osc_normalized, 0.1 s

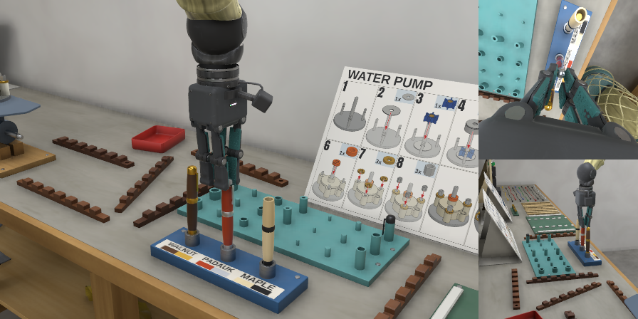R 702 -238 170, -1 -2 -100, -98 -17 2, 15. Base. Camera 185 -852 509, 63 69 -37, 74 -67 0

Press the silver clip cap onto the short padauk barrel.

[-0.003, -0.005, -0.001, 0.015, -0.015, 0.000, 1.00, 0.000, 0.000, 0.000]
